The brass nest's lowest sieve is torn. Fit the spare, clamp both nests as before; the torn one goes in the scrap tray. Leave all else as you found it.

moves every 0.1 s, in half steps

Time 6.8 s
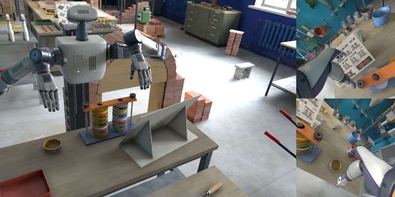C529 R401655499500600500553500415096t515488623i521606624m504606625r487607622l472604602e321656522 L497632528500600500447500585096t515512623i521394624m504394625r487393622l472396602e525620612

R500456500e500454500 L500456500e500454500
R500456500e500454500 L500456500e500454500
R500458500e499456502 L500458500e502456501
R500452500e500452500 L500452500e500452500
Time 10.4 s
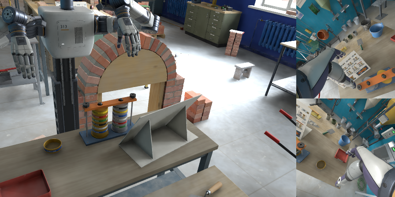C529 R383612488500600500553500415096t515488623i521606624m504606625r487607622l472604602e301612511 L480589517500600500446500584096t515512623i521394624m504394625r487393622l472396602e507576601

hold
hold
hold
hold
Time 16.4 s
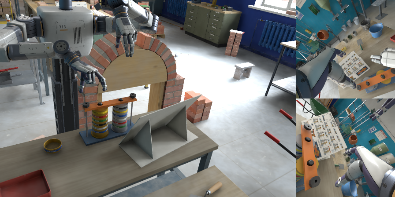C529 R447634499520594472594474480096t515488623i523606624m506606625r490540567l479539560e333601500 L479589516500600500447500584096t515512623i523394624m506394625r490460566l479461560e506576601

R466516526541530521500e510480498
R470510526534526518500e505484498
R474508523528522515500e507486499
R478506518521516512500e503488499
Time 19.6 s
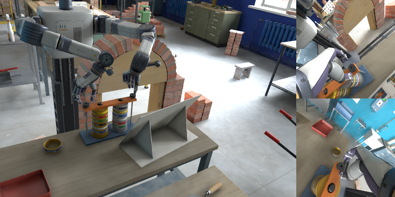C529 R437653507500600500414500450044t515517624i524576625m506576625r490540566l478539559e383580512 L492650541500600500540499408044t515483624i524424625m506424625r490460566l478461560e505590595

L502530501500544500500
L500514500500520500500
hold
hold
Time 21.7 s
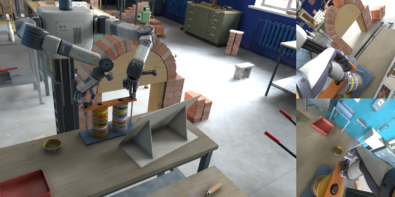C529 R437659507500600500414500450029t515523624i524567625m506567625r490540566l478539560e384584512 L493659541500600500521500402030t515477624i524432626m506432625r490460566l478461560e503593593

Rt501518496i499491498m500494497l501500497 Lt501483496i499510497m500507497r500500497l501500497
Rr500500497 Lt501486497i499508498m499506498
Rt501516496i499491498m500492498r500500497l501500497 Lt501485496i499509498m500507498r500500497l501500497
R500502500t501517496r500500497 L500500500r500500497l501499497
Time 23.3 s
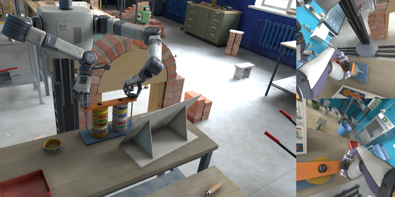C529 R438660507500600500509500400026t516525624i523566625m506566625r490542556l478541551e368574506 L493659541501600500598499478026t514474624i524434625m506434625r490458556l478458551e512596608

R500500500500370500500e394478476 L500500500499368502500e542490617
R498500499500370500500 L500500500497370501500
R498500499500374500500e408484490 L500500500498374499500e524476609
R498502499500388500500 L499500502497388501500
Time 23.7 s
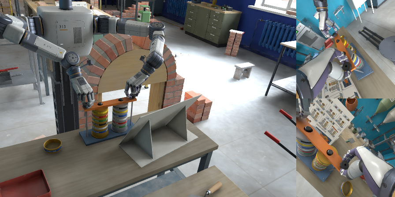C529 R438659507499600500580501440026t515526624i523566625m506567625r490542556l478541551e349571503 L493659541501600501582499557025t515474624i524433625m506434625r490457556l478458551e519593629

R499500497501416498500 L497500501497416501500
R499502497501442498500e488474507 L498500499497442501500e503474537
R499502497503456499500 L498500499500456500500
R498502499502458501500 L498500499500458500500e498462513
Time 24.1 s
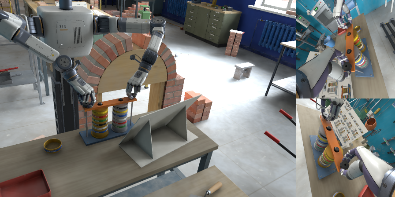C529 R438660507500600500597500476026t515526624i523566625m506567625r490542556l478541551e345566504 L493659541500600500553500585026t515474624i524433625m506434625r490457556l478458551e520588637

R499502497502460501500e512480508 L498500499500458500500t503480494m500508497
R501500498500458500500e488518492 L498500499498456499500
R501500498500456500500e459572474 L498500499501454498500t503478494i498512497e498484508
R501500498500450500500e448602469 L498500499501450498500t502485496i499509497m500505498r500499500
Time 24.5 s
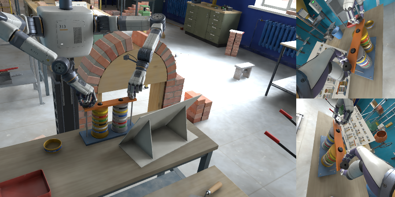C529 R438659507499600500600501504026t515526624i523566625m506567625r490542556l478541551e344568503 L493659542500600500527500596026t515474624i524433625m506434625r490457556l478458551e519583639

R501500498501448498500e453614473 L498502499500448500500t503484496m500506498
R499500497501446498500 L498500499500448500500t504481495i499510497m500507498
R499500497501444498500 L498500499500446500500t504477493i498511497m500509497
R501500498500432500500 L500502500500432500500
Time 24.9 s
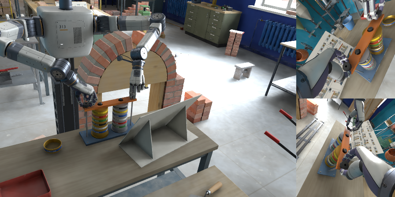C529 R437659507500600501592500538026t515526624i523566625m506567625r490542556l478541551e338586499 L493659542500600500492500600026t514474624i524434625m506434625r490457556l478458551e519582639

R501500498498418499500 L500502500500416500500
R501502498498404499500 L498500499500402500500t504478494
R501502498500388500500e588536506 L499500497500388500500e488508417
R501502498500374500500 L499502497500376500500
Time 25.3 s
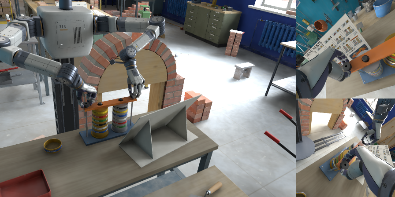C529 R437659507500600500551500586026t515526624i523566625m506567625r490542556l478541551e348596499 L493659542499600499433500575026t514474624i524433625m506433625r490457556l478458551e519585631

R501500498500368500500e629510526 L499502497501368498500e468504376
R501502498499366502500t500522493i499489497m500490497r500501499 L501500498503366499500
R503502499497366501500 L501500498503366499500e456516386
R502500501499380502500t500515496i499493498m500494498r500501500e607494541 L501500498502382501500t503485496i499508498m500506498
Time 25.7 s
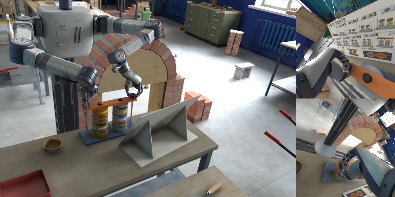C529 R437659507502600501468500595026t515525624i524566625m506567625r490543556l478541551e370598505 L493659541500600499400500499026t514475624i523434625m506434625r490457556l478458551e513587610

R502500501498428504500t500504499i499498499m500498499r500499500 L498500499503428499500t501496500i500502500m500501500
R502500501498474504500t500499500i499502500m500502500 L498500499503474499500t500501500i500498500m500498500
Rt500497500i500504500m500504500 Lt501503500i500496500m500497500
Rt500494500i500506500m500506500r500500501l500500501 Lt501506500i500493500m500494500r500501501l500500501
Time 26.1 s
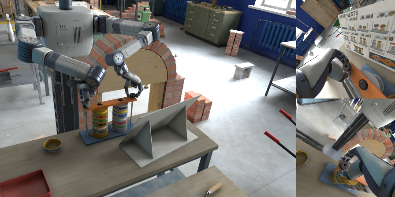C529 R437659507500600501450499586032t516522624i523569625m506570625r490542556l478541551e378597508 L492659541500600500402500479032t513477624i524430625m506430625r490457556l478458551e510588603

Ri500506500m500506500r500498503l500500503 L500502500t502505500i500494500m500494500r500502504l500501504
Rr500499506l500499503 Lt501503500m500496500r500501503l500501503
Rt499500500r500499504l501498505 Li500499500r500502506l501502505
Rr500500503l500499503 Lr500500504l500500503
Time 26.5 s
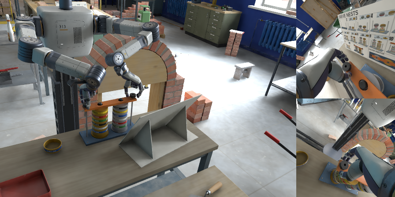C529 R438659507500600501450499587041t515519624i523574625m506575625r490540561l479540556e378597508 L493659541500600500402500479040t515481624i524426625m506425625r490459561l478460556e509588603

R500500500498514499500t500501500r500500502l500500503 L500500500500514500500r500500504l500500503
R500502500498558499500r500500502l500500502 L500500500500558500500r500500502l500500502
R498502499500602500500r500500502e415508464 L502500501500600500500r500500502
R496500498500628500500r500500502 L499498502500626500500e542482604
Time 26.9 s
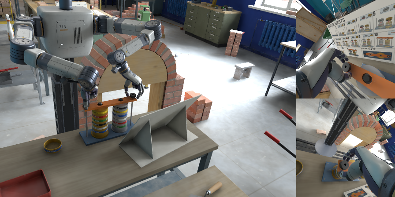C529 R438660507500600500490500599040t515519624i523574625m506575625r490540564l478540558e371598505 L493660541500600500402500521041t515481624i524426625m506425625r490459565l478460558e512587609

R498496499500634500500r500500502l501500501 L499498502500634500500r500500502l501500501
R500496500501634498500r500500502e370484472 L498498504500634500500r500501501e532488619
R500498500502630496500 L498500504500630500500r500501501
R500498500502616496500l500499501e400462492 L500498500497616501500l500501501e515488591
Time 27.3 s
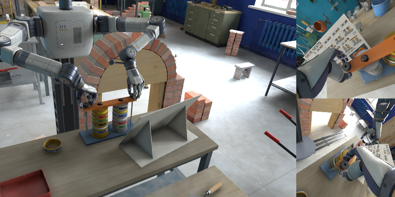C529 R437660507499600499568501573040t515519624i523574625m506575625r490540566l479540559e348596499 L492660542500600501451499587041t515481624i524426625m506425625r490460566l479460559e519585630

R500498500502602496500 L502500501497600501500e505480560
R500498500501588498500 L503498499499588502500
R500500500501574498500e480430506 L503500499499574502500
R500500500501564498500 L503498499499564502500
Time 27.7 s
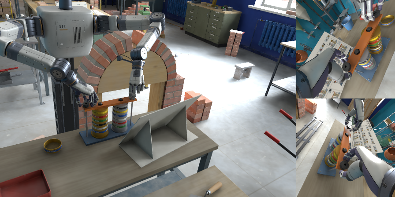C529 R437660507500600500596500527040t515519624i523574625m506575625r490540566l479539560e338585499 L492660542500600501504499600041t515481624i524426625m506425625r490460566l479461560e519581638

R502500501500558500500 L503500499497556501500
R502500501500556500500e518432513 L503498499497556501500e503526504
R499500502500554500500e517456510 L502500501500556500500
R499500502500556500500 L500500500500558500500
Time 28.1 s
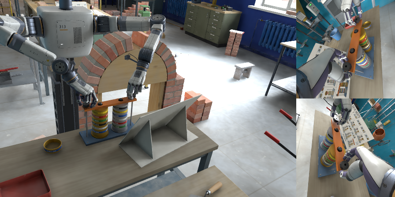C529 R437660507500600500600500491040t515519624i523574625m506575625r490540566l479539560e341573502 L493659542500600500539500592041t515481624i524426625m506425625r490460566l479461560e519584639

R500500500500558500500 L498500499500558500500
R501498498500560500500 L498500499500560500500
R501500498501564498500 L500500500500562500500
R501500498500584500500e529522496 L501502498500582500500
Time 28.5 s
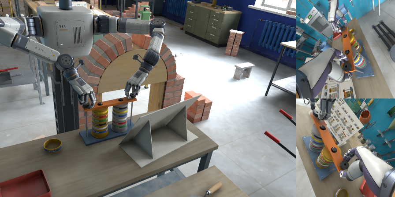C529 R437660507500600500588500453040t515519624i523574625m506575625r490540566l479539560e342575501 L493659542500600500572500570041t515481624i524426625m506425625r490460566l479461560e520590635

R503500499500606500500 L500502500500606500500e488526422
R504500500500624500500 L501502498500624500500
R503500499500632500500e609516514 L501500498500632500500e471514384
R500502500499634502500 L501502498502634501500
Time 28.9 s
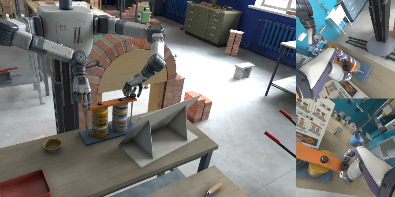C529 R438659507501600501528500404040t515519624i523574625m506575625r490540566l479539560e356578502 L493659541500600499600500497041t515481624i524426625m506425625r490460566l479461560e516595619

R499500502499634502500e612520529 L498500499501634498500e451500384
R499502502501634503500 L500500500501634498500
R499500502501632503500t500503500i501498500m500497500 L500498500502632496500t500496500i500504500m500503500e450488410
R498500504501594503500t500505500i501496500m500496500 L502498501502594496500t500495500i500505500m500505500
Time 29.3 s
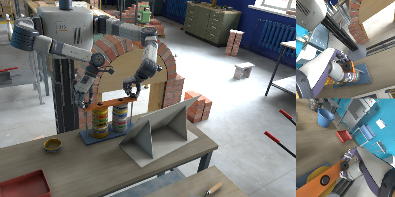C529 R438659506501600500454500411039t515520624i523574625m506574625r490540566l479539560e374584507 L492659541499600499571500429039t515481624i524427625m506426625r490460566l479461560e508595599

R498500504501548503500m500496500 L501500498502548496500t500495500i500505500m500505500
R499502502500516500500t500504500i500496500m500496500 L504500502502516496500t500496500i500505500m500505500
R502500501500504500500t500499500i500496500m500496500 Lt500496500i500505500m500505500
R500500500i500496500m500496500 Lt500501500i500501500m500505500
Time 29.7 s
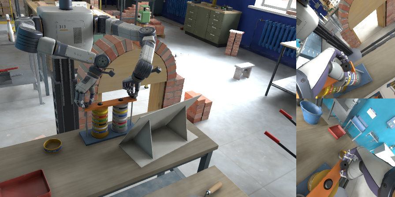C529 R438659507500600500436500423031t515523624i524568625m506568625r490540566l479539560e378586508 L493659542500600500553500415029t514477625i524433626m506433626r490460566l479461560e505594596

Ri500496500m500496500 Lt501497499i500502499m500501499
Rt500502500i499500500m500499500 L501500498500500500500t501487497i499506498m500504498r500500498l500499498
Rt501511498i499497499m500497498r500500498l500501498 Lt502479494i499510497m500508496r500500497l501500497
Rt501520495i499493498m500493497r500500497l501500497 Lt502477493i498512497m499511496r500500497l501500497
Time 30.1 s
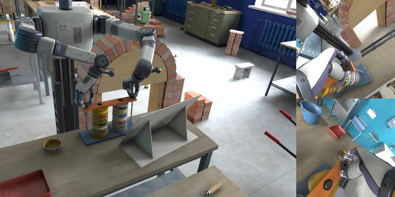C529 R437659507500600500436500423029t515523624i524567625m506567625r490540566l479539559e378586508 L493659541500600500553500415027t515475624i524433625m507433625r490460564l479461558e505594596

Rt502523494i499490497m500490496l501500497 L500500500r500500497l501499497
R500500500500498500500t501520494r500500497l501500497 L500500500500498500500t502479494r500500497l501500497
R500500500500462500500t501519495i498490497r500500497 L500500500500462500500t501481495i499511497m500509497r500500497l500500498
R500500500500414500500t501518496m499490497r500500497l500500498e453468482 L500500500500414500500t501482495i499510497r500500497l500500498e531504548
